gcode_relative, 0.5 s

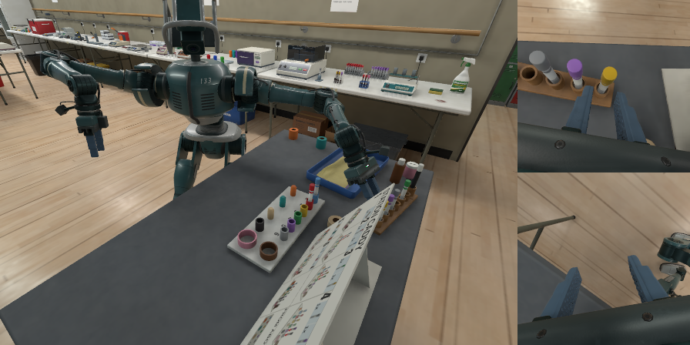R 427 -243 913, 18 0 -98, -92 -35 -17, 60. L 487 670 837, 43 48 -76, 74 -68 -1, 27. Base. Camera 1140 371 1333, -83 -8 -55, -10 99 1

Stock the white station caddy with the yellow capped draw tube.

T2 G91 G1 X5.8 Y6.5 Z-10.3
